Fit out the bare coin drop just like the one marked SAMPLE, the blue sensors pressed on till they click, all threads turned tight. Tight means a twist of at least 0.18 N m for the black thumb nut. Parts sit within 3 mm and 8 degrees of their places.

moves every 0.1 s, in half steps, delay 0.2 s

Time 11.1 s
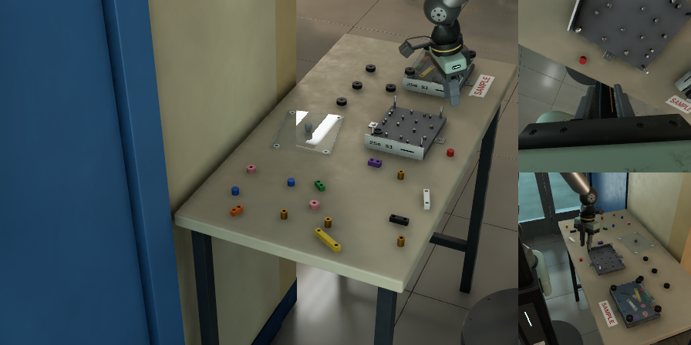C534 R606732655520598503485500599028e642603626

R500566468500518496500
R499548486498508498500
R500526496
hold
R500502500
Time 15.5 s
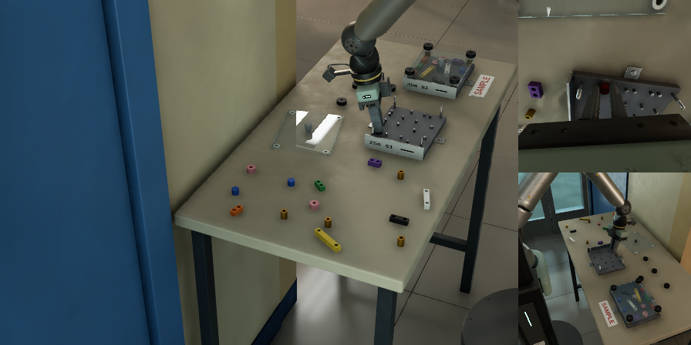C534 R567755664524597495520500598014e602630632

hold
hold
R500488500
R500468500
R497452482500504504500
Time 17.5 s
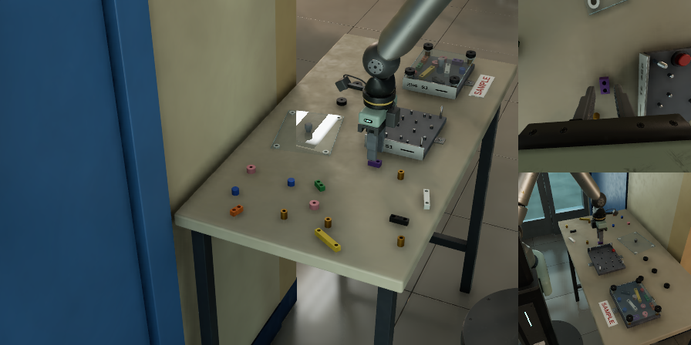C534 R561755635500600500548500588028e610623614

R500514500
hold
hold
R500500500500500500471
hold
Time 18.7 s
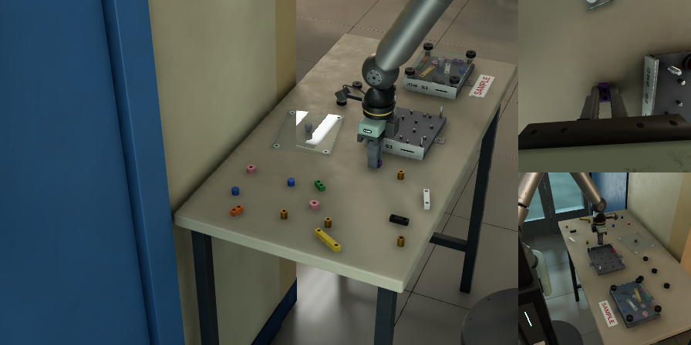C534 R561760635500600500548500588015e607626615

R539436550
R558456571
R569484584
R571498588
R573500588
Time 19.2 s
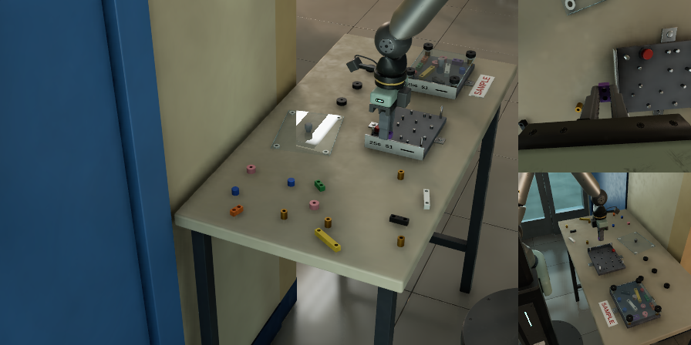C534 R570746645499600500547500588015e619615620

R573502588500498500500
R571504588
R563512576
R552522563
R532530538
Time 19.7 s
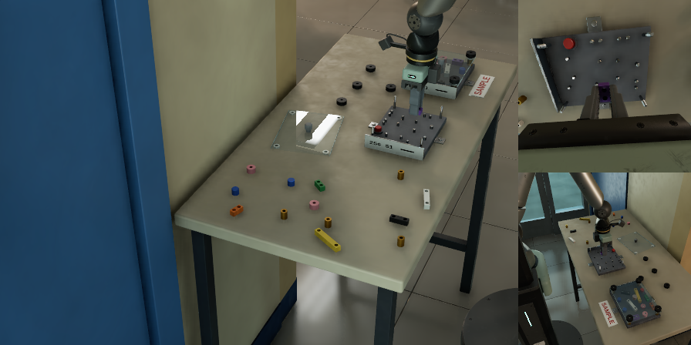C534 R590746670499600499546501589015e626611635

R513530517
R502518504
hold
R500500500
hold
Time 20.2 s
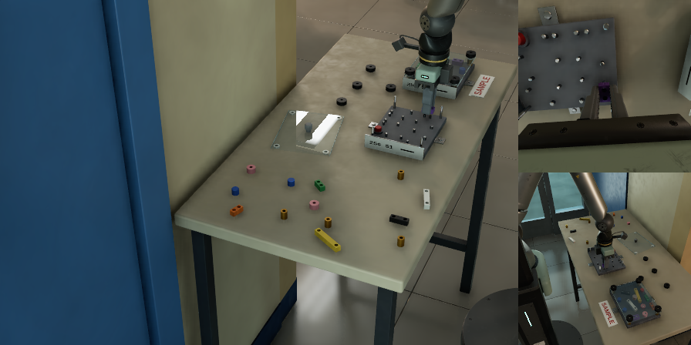C534 R598752679500600500546500589015e624614644

R500502500
R500508498500498500500
R500516500
R500520500500498500500
R500516500
R500508500
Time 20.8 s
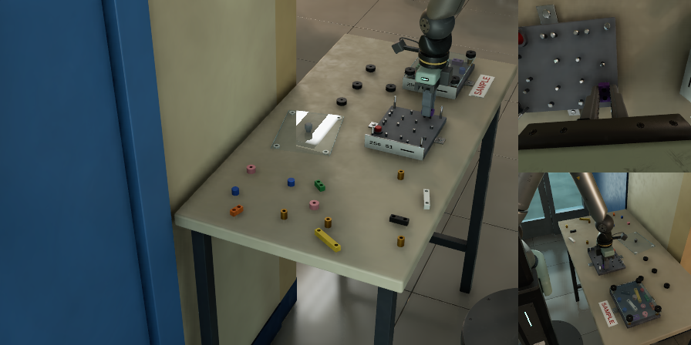C534 R598754679500600500545500589015e623615645

R500504500
hold
hold
R500502500500500500510
R500502500500500500506
hold
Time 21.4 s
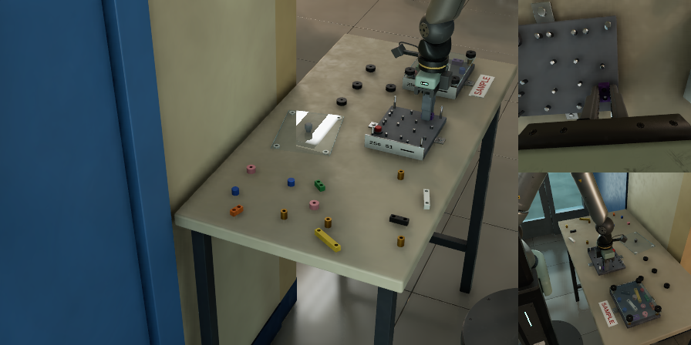C534 R598756679500600500545500589015e621617647

hold
R498486498
R496466496
R479454483500492500500
R448452461502482502500
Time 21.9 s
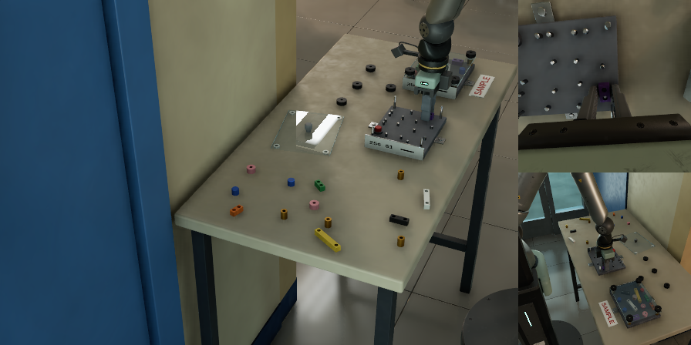C534 R598756679500600500545500589021e622616646

R422466442502476504503
R412486431502474506500
R406498429502472506500
R406500427500470506500
R408500427500470506500
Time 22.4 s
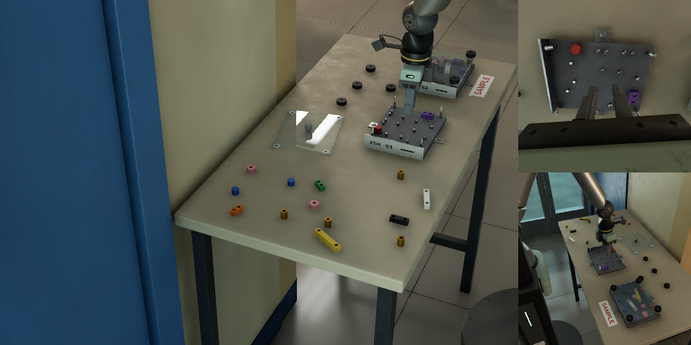C534 R585746669497600501531500595024e624613634

R406500429500472506500
R406500427500472506500
R406500429500470508500
R408500429498470508500
R408500429498472506500
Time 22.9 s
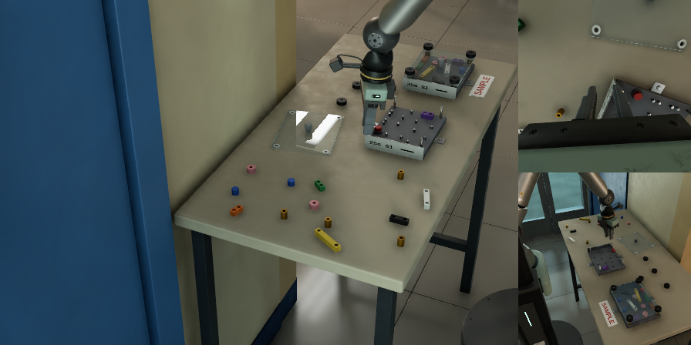C534 R555746647492600500501500600024e615618625

R406500429498472506500
R406500427498470506500
R408500429498470506500
R408500427498472508500
R406500429496472508500
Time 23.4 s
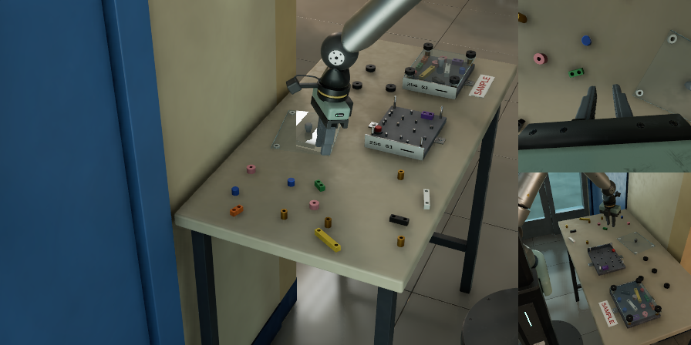C534 R529746627486599496472500596024e604628620

R406500429496472506500
R406500429496472506500
R406500427496470506500
R412508433496472506500
R422520442496476504500
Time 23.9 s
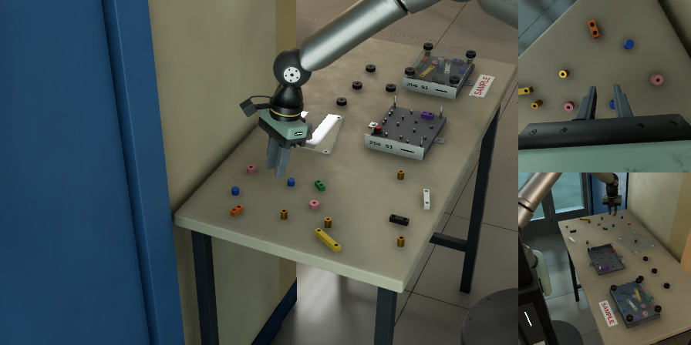C534 R503746607483598489447500585024e592645616

R444528459496484504500
R471532480498492504500
R490524493
R496512498
hold
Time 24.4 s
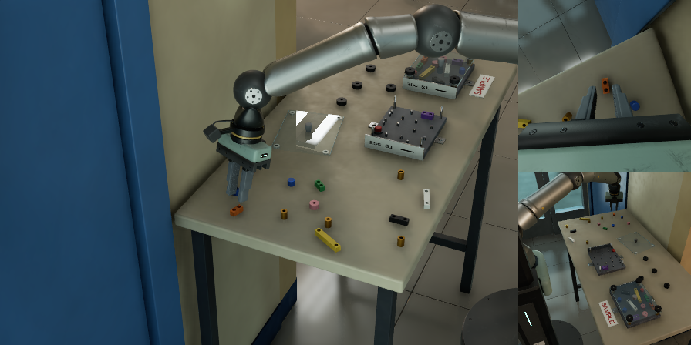C534 R485751593483597484432500573024e582670613

hold
R500514500500494500500
R500528500500490500500
R498532502500492500500
R498524502
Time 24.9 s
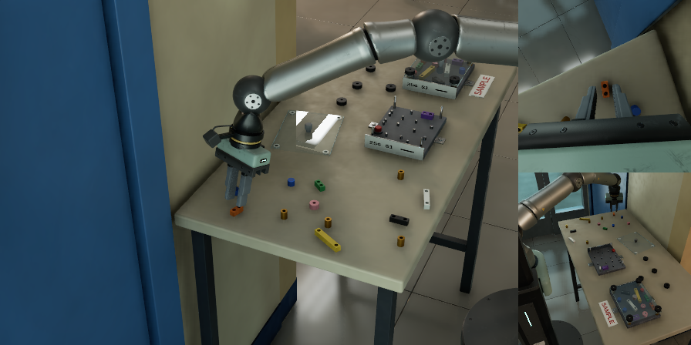C534 R485754593482597483430500571024e581672613

R500514500
hold
hold
R500500500500500500476
hold
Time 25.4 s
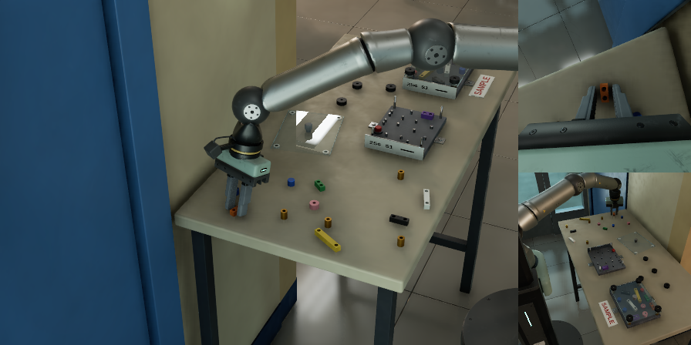C534 R484759593483597482428500569024e581676613

hold
hold
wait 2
R502476502
R511452509
R536448536500498500500
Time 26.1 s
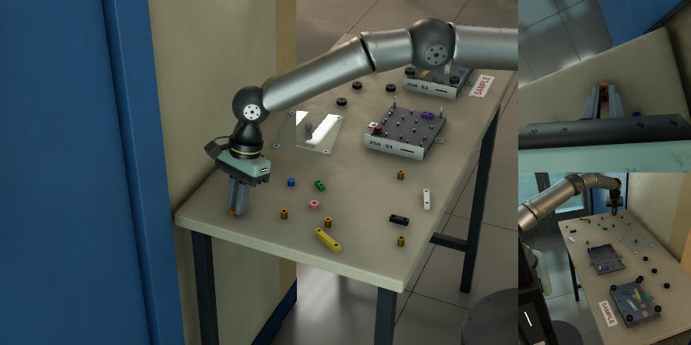C534 R484759593483597482428500569011e581676613

R562462562500494498500
R579476577500492498500
R587492585500492498500
R591500589500490498500
R591500589500490498500
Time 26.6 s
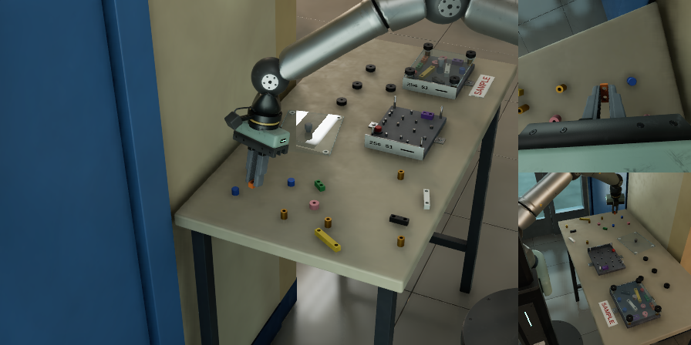C534 R497749605483597482425500566011e588652621

R591500587500492500500
R591502589500492500500
R591500589500492498500
R589500589500492498500
R589500587500490498500
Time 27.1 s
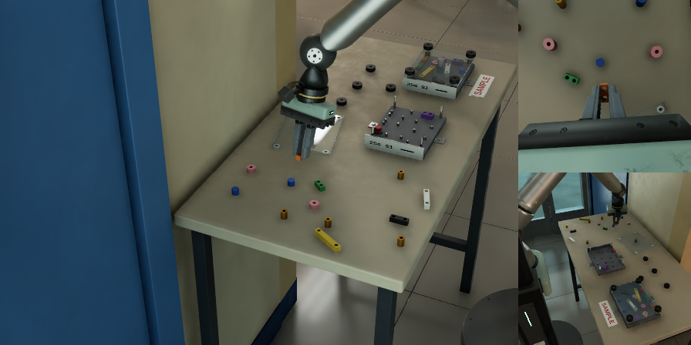C534 R522749630484597480420499560011e601634638

R589500589500490498500
R589500589500492500500
R589500589500492500500
R589500589500492498500
R589502589500492498500
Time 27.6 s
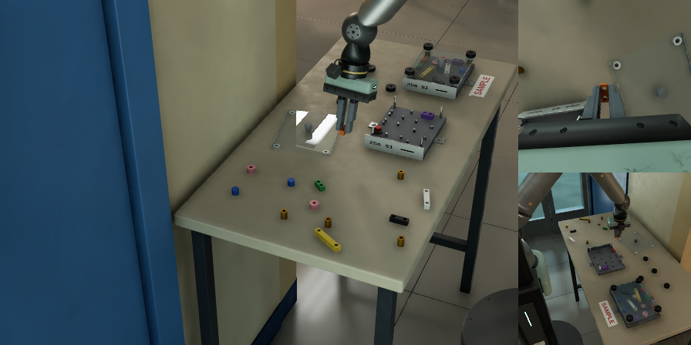C534 R545748653487597479415500553011e615624655

R585502581500492500500
R576504574500492500500
R555510555
R532518532500498498500
R515514515
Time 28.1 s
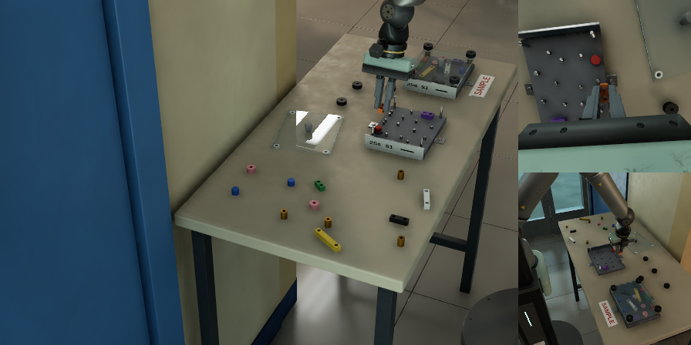C534 R572749678488597478411500546011e629621668

R504506506
hold
hold
R500508500
R500518500
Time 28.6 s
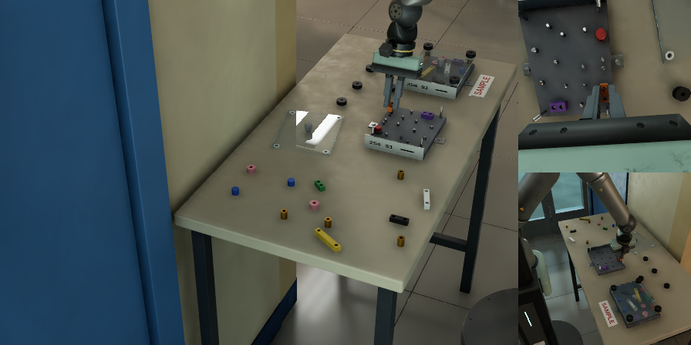C534 R576752683489597478411500545011e631622671

R500520500
R500516500
hold
R500504500
hold
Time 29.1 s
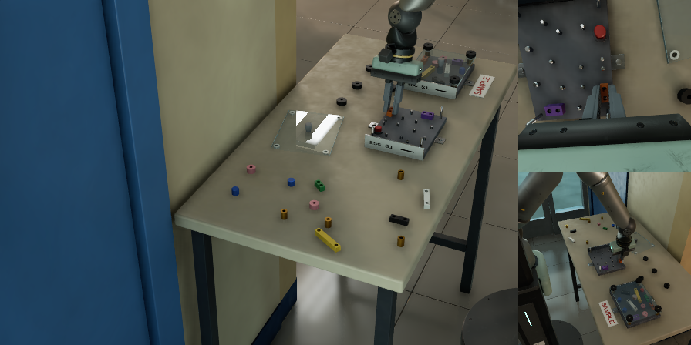C534 R576755683489597478411500545011e629624673

R500502500500498500500
hold
R500502500500500500510
R500502500500500500506
hold
hold
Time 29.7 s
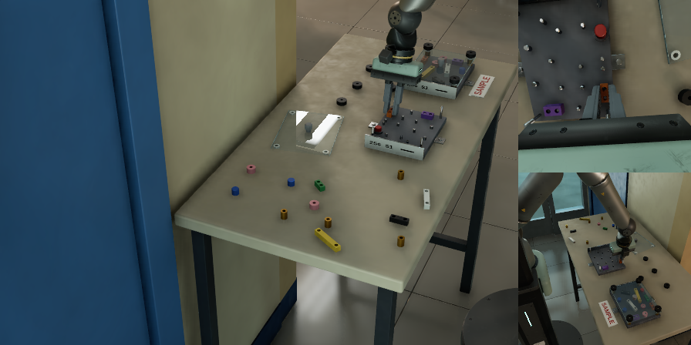C534 R576756683489597478410500544011e629625673

R500496500
R498478498
R489462491500502500511
R458466466500508500500
R424480442500512500500
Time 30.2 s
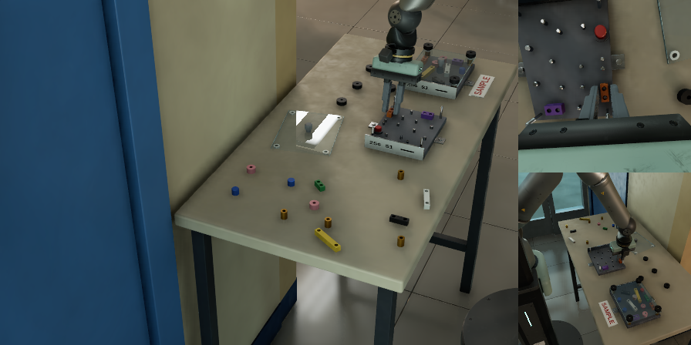C534 R576754683489597478410500544017e630624672

R410490429500514500500
R410496427500514500500
R408500429500514500500
R408502429500516500500
R408500427500516500500
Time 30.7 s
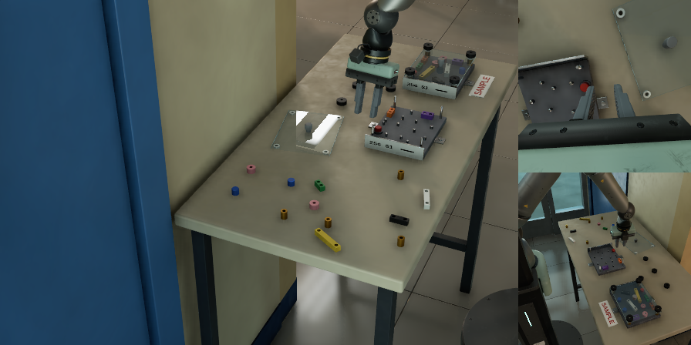C534 R559748670487597479415500553028e621623661

R408500427500514502500
R408500427500514502500
R408500427500516500500
R408500427500516500500
R408500429500514502500
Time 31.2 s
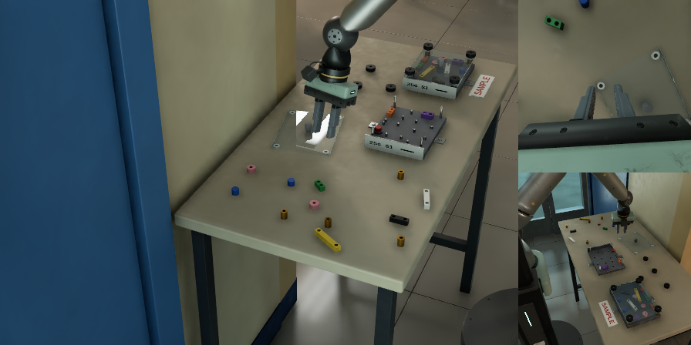C534 R533749649485597481423500564028e606631647

R410500429500514502500
R410500427500514502500
R408500427502514502500
R410500429500514500500
R418504435500514500500
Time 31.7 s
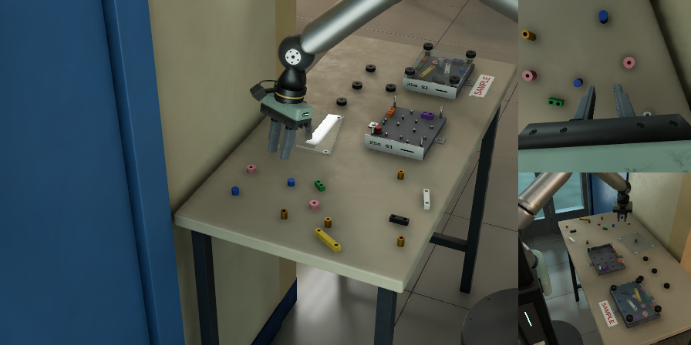C534 R507749629482597483434501575028e592644631

R429510448500512502500
R452518465500508502500
R475524483
R490514493
hold
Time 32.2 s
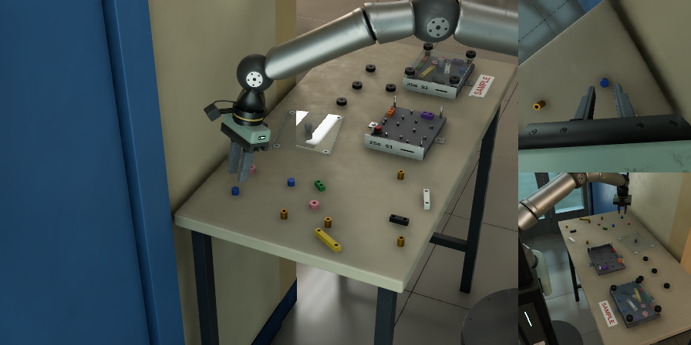C534 R485751611481597487444500583028e582667620

hold
R500500500
R500502500
R500514500
R500526500
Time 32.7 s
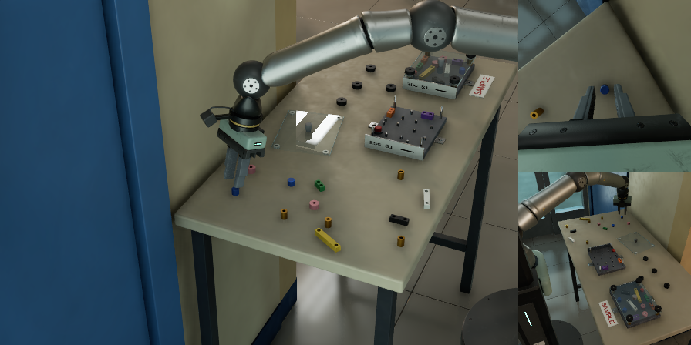C534 R483753610480597487444500583028e582670620

R500528500
R500522500
R500512500
R500504500
hold
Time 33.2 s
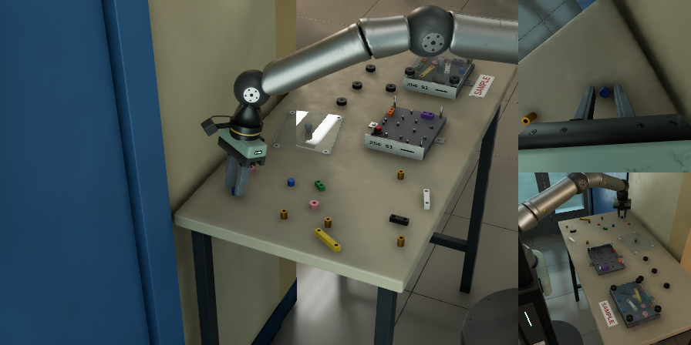C534 R483758610480597487444500583028e581673620

R500500500500502500472
hold
hold
hold
hold
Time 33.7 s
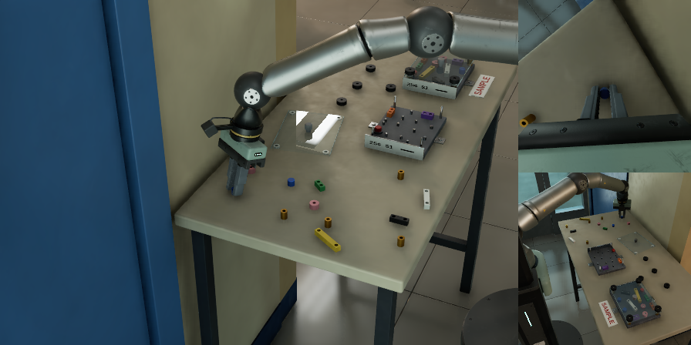C534 R483759610480597487445500583015e581673619

hold
R502478500
R508454504500498500500
R539442516500494500500
R572446530500490500500
R596464538500486500500
R607490544500486498500
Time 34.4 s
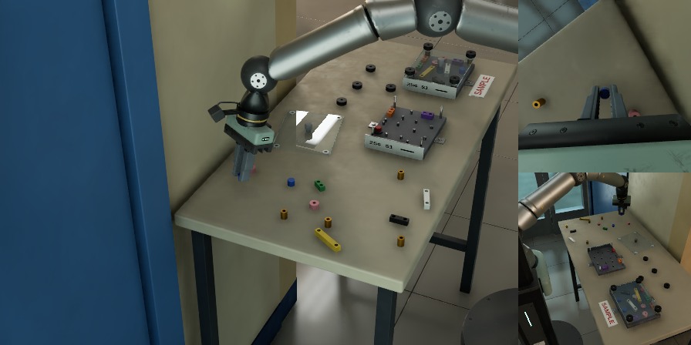C534 R489749613480597486442500582015e584662620

R611500544500486498500
R613500545500484498500
R611500546500484498500
R611502546500484498500
R611502544500484498500
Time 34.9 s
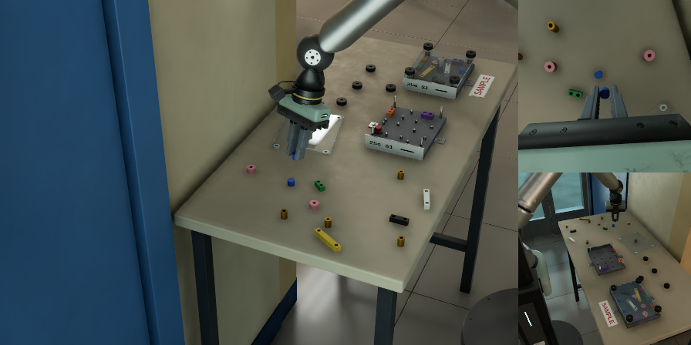C534 R519746625482597483431499573015e599634631

R611500546500484498500
R609500546500486498500
R611500546500486498500
R611500546500484500500
R611500546500484500500
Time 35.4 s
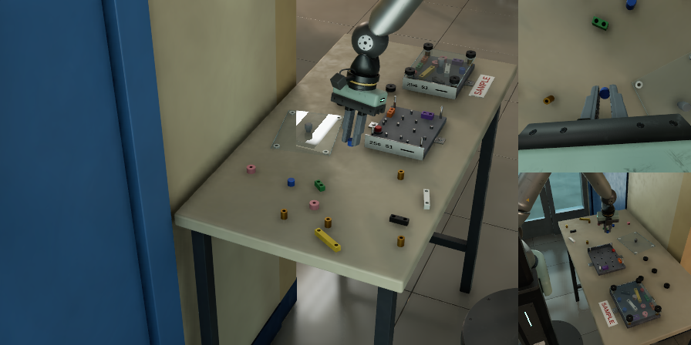C534 R551746637485597481421500562015e615620643

R609502544500486498500
R607502542500486498500
R599506540500486498500
R584512535500488498500
R555522523500492500500
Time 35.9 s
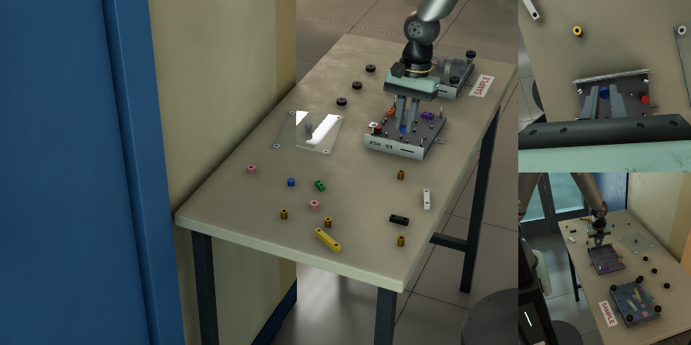C534 R578746648487597479414499551015e632612653

R529526510500496500500
R510518503
hold
hold
hold
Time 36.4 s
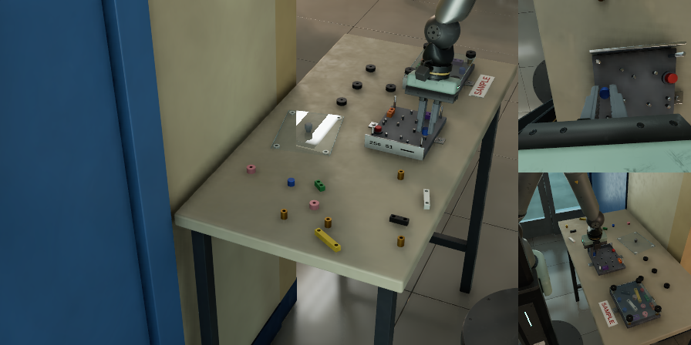C534 R592751654489597479411500545015e637613660

R500508500
R500516500
R500518500
R500516500
R500516500
R500514500
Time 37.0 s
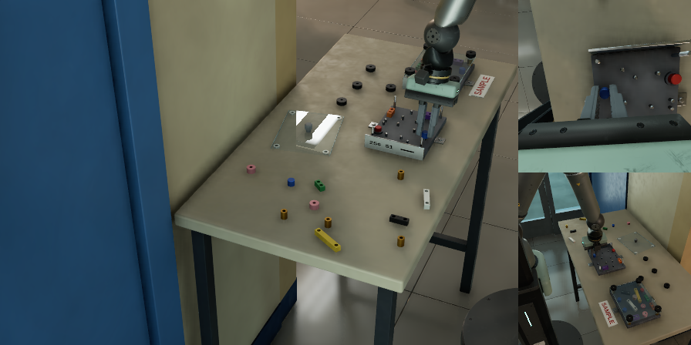C534 R592754654489597479411500545015e635614662

R500514500
R500516500
R500518500
R500516500
R500508500
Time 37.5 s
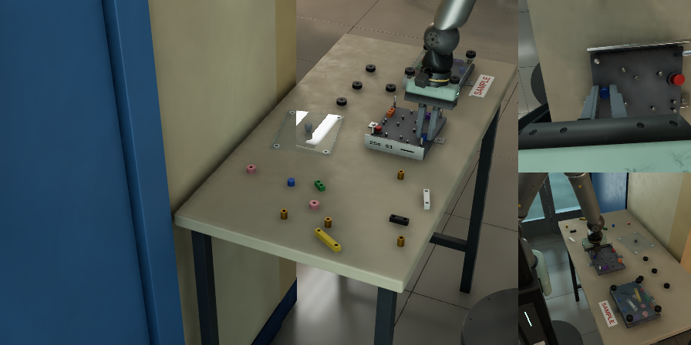C534 R592755654489597478411500545015e634616663

R500502500
R500498500
R500494500
hold
hold
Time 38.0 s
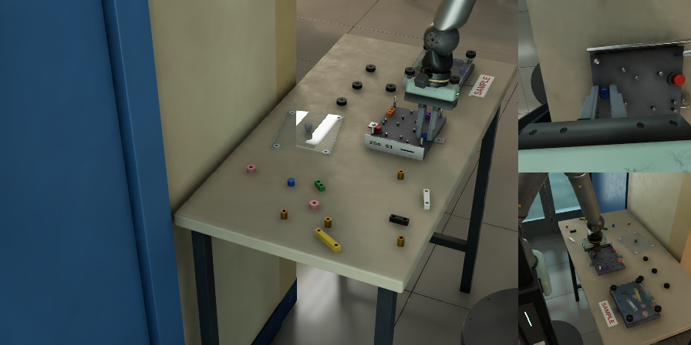C534 R592756654489597479411500545015e634616663

R500494500500500500510
R500494500500500500506
hold
hold
R500488498
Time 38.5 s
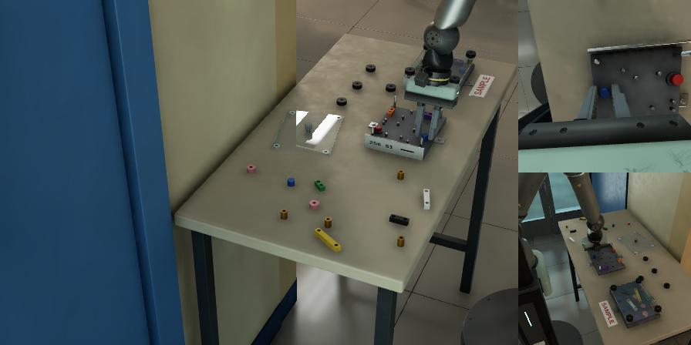C534 R592755654489597479411500545021e634615662

R498468496
R479456481502508498500
R447454457504522498500
R424468436506530496511
R416486427508534494500
